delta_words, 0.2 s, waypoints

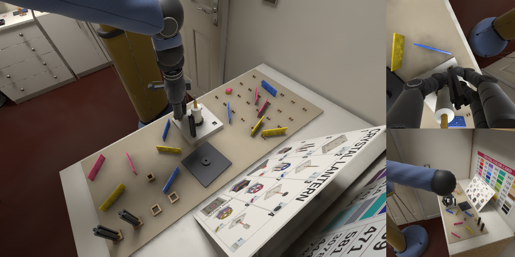R -89 513 477, -2 100 9, -3 -9 100, 0, tips 0 -13 176, 15 16 179, -15 2 174. Base. Camera 1472, -6 79 61, 100 7 0

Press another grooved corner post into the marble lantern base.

R right 1 down 3 tipaway 0t500512495i500483493m500499499 B500500500
